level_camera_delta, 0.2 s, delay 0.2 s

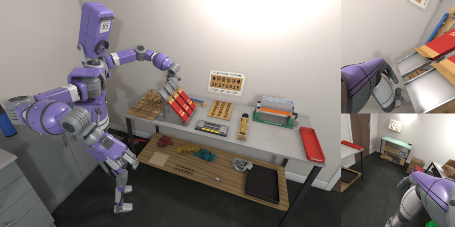R -179 509 480, 13 97 22, 87 -1 -48, 88, tips 15 -5 124, 24 98 126, 6 98 125, -10 40 66. L -38 600 1436, -56 79 25, -38 2 -93, 4, tips 17 -33 106, 18 -61 108, 6 -42 73, -10 -40 66. Base. Camera 881, -1 54 84, 100 1 0

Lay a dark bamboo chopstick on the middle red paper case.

R500500500500500500501t500500500i500501500m500500500r500500500 L422511525494502482501t500501500i500500500m500499501r500500500 B500500500
